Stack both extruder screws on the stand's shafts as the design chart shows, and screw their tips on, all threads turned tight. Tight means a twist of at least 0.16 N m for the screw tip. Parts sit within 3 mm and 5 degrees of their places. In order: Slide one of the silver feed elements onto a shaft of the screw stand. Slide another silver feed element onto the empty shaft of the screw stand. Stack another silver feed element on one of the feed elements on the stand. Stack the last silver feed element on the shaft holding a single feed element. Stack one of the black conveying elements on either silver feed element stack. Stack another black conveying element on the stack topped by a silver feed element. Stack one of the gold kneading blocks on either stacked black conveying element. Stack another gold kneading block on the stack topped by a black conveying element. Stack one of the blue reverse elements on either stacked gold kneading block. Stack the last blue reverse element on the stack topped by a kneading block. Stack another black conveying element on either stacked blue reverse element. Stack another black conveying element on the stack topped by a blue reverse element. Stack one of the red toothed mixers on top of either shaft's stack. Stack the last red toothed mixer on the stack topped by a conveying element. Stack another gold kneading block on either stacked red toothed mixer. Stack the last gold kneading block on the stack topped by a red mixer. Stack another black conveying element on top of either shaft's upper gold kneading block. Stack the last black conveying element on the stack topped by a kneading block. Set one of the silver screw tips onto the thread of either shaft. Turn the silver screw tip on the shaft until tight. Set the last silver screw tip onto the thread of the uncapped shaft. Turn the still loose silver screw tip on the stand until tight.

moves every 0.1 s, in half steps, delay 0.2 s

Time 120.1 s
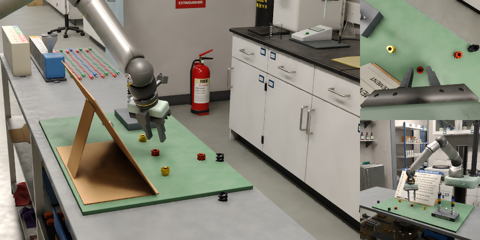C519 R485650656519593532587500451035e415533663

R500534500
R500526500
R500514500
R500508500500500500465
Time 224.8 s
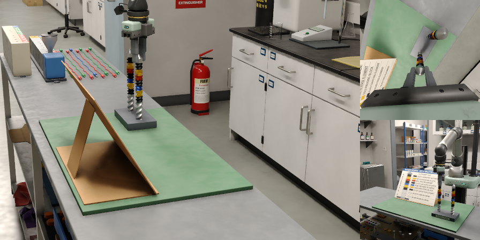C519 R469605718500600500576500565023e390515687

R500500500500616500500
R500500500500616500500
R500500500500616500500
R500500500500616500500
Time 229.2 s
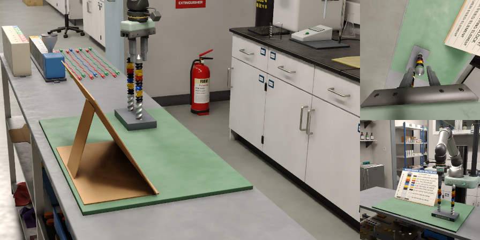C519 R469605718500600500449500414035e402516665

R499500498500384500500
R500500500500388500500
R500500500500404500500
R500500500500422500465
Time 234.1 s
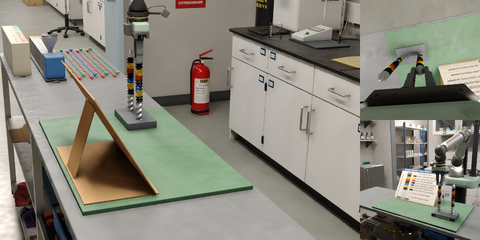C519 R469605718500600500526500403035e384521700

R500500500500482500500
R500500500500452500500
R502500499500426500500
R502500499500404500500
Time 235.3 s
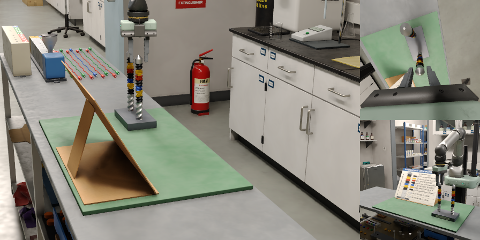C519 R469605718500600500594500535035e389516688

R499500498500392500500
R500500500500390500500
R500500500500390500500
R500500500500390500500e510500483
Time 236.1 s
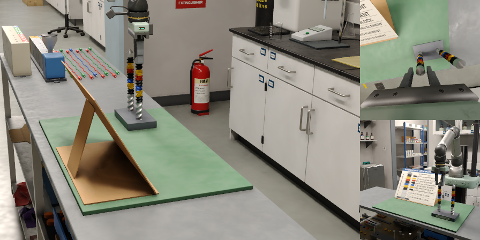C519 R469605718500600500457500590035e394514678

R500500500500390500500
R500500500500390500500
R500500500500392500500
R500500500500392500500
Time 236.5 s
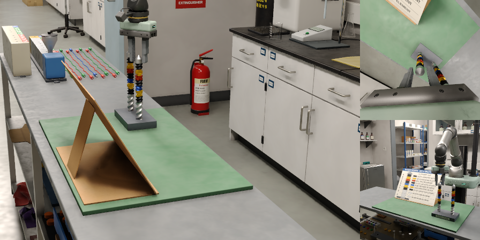C519 R469605718500600500404500528035e398514672

R500500500500390500500
R500500500500390500500
R500502500500398500500
R500502500500412500500
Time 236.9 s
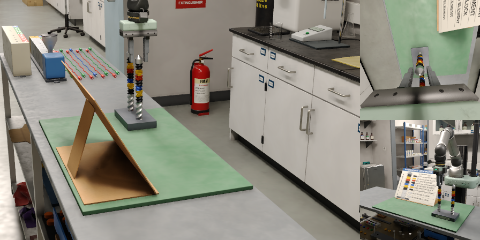C519 R469605718500600500415500448035e401515667

R500500500500440500465
R500498500500474500500
R500500500500494500500
hold
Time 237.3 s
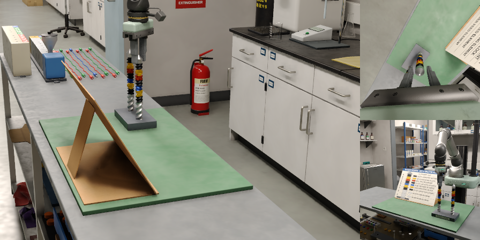C519 R469605718500600500455500411023e403516664

hold
hold
R500500500500532500500
R500500500500564500500
R498500501500588500500
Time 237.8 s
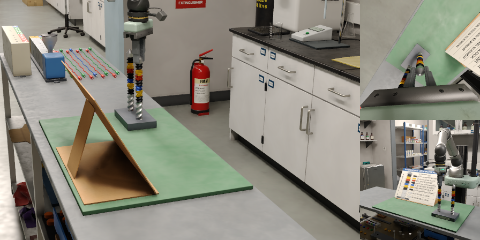C519 R469605718500600500453500412022e402516665

R500500500500602500500
R500500500500608500500
R500500500500610500500
R500500500500610500500
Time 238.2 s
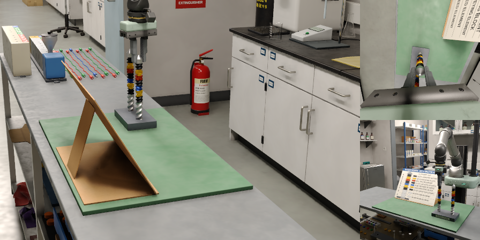C519 R469605718500600500407500462022e400515669

R500500500500610500500
R500500500500608500500
R500500500500608500500
R500500500500610500500
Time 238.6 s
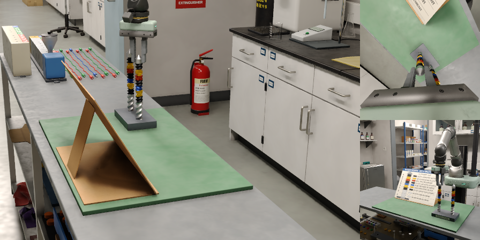C519 R469605718500600500406500533023e397514673

R500500500500610500500
R500500500500608500500
R500500500500610500500
R500500500500610500500
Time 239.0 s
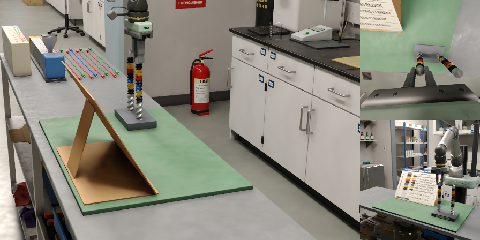C519 R469605718500600500470500595023e393514680

R500500500500610500500
R500500500500610500500
R500500500500608500500
R499500498500608500500
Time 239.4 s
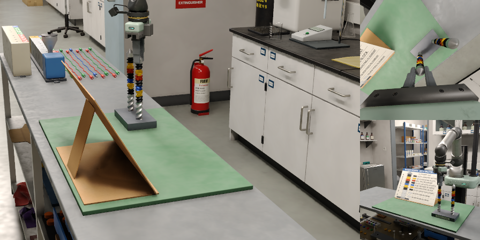C519 R469606718500600500551500586023e391515686

R499500498500610500500
R499500498500610500500
R499500498500608500500
R499500498500610500500
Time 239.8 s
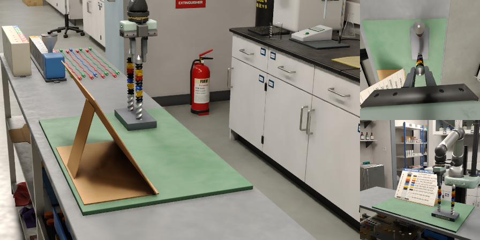C519 R469606718500600500598500521023e388517691

R499500498500610500500
R499500498500610500500
R499500498500606500500
R499500498498594501500e488516529
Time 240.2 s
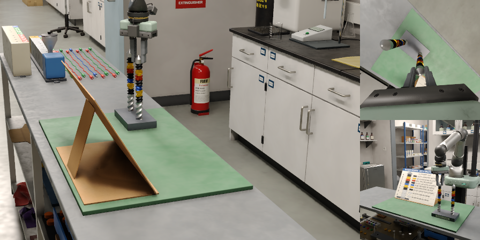C519 R469606718500600501581500442023e386519696

R499500498498576501500
R499500498500544500500
R500500500500516500500
R500500500
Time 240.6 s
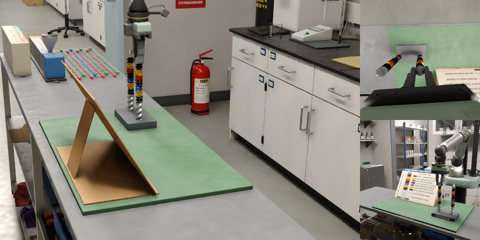C519 R469606718500600500531500405023e384521700

hold
R500500500500502500513
hold
hold
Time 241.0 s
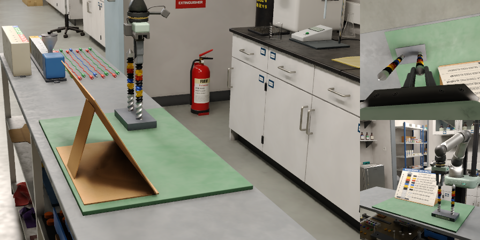C519 R469606718500600500528500404027e384522701

hold
R500500500500494500500
R500500500500470500500
R500500500500444500500
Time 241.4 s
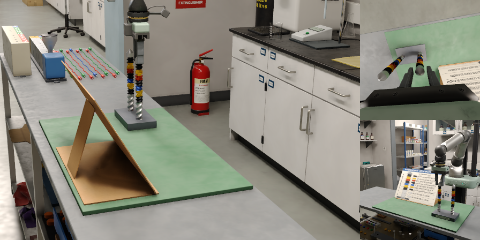C519 R469606718500600500529500404035e384522700

R500500500499422498500
R500500500500408500500
R500500500500402500500
R502498499500402500500
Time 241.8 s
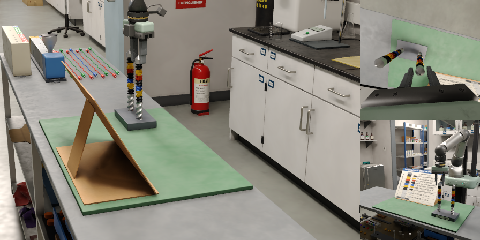C519 R469606718500600500569500427035e385520698

R499500498500414500500
R500500500500430500465
R500500500500460500500
hold
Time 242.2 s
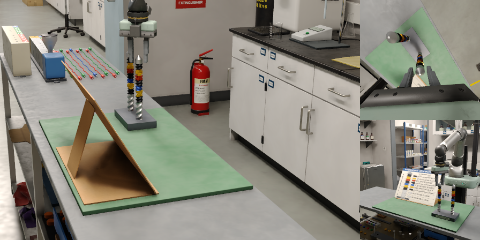C519 R469606718500600500600500493024e387517692

R500500500500498500500
hold
hold
R500500500500528500500
R500500500500558500500
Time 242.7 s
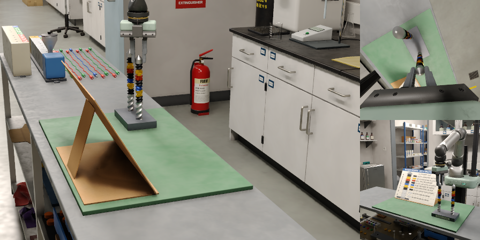C519 R469606718500600500600500498023e388517692

R500500500500580500500
R500500500500592500500
R500500500500598500500
R500500500500598500500
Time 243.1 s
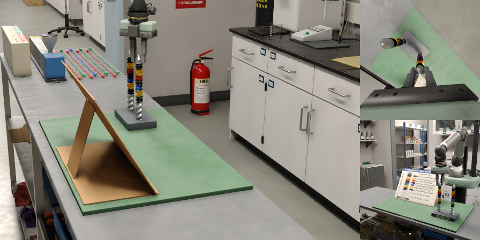C519 R469606718500600500584500447023e386519695

R500500500500588500500
R500500500500570500500
R500500500500540500500
R500500500500514500500
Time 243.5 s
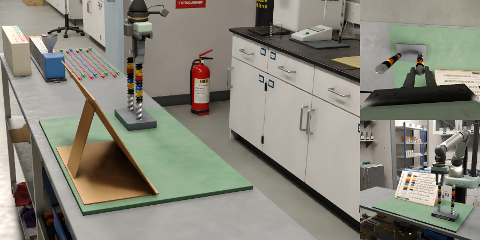C519 R469606718500600500536500407024e384521700

hold
hold
R500500500500502500537
hold
R500500500500500500500
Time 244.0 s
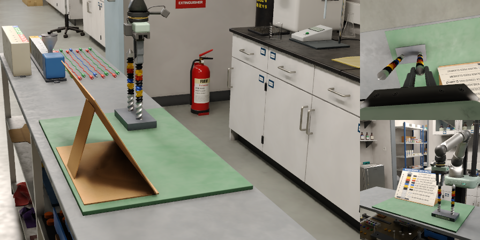C519 R469606718500600500530500405023e384521700

hold
hold
hold
R500490500
R500474500
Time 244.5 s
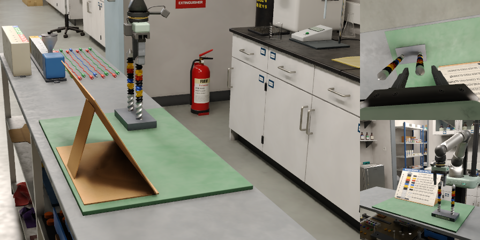C519 R469606718500600500530500405060e384521700

R499452498
R497432497
R487422494
R473420487e466464485
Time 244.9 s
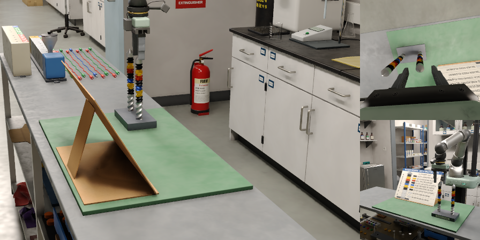C519 R469598717500600500530500405060e382518698

R459434478
R443458471
R445478470
R456490477
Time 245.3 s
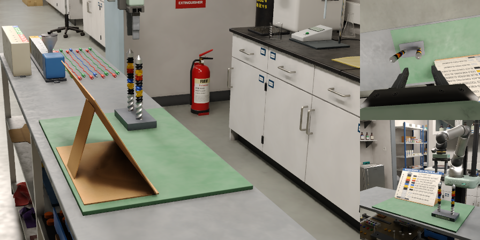C519 R462583714500600500530500405060e373508694

R473498485e473486498
hold
hold
hold
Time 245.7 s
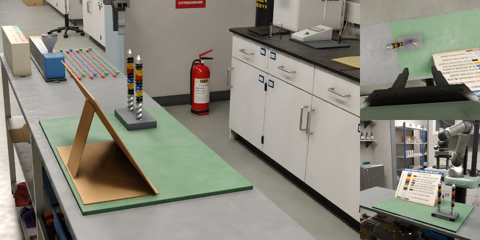C519 R454581709500600501530500405060e367504692

R499500498
hold
hold
hold
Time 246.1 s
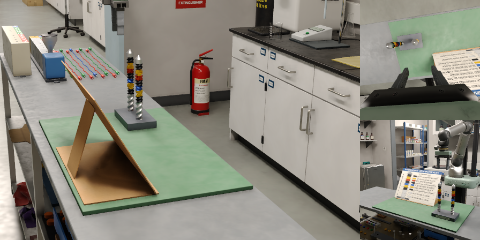C519 R454581709500600500530500405060e367504692

hold
hold
hold
hold
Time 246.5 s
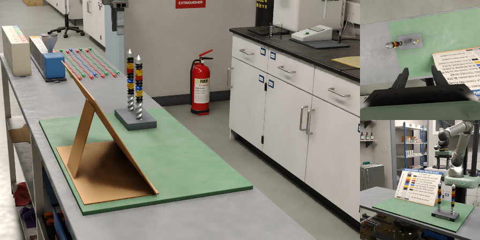C519 R454581709500600500530500405060e367504692

hold
hold
hold
hold
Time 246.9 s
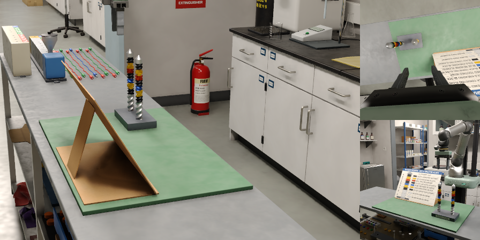C519 R454581709500600500530500405060e367504692

done
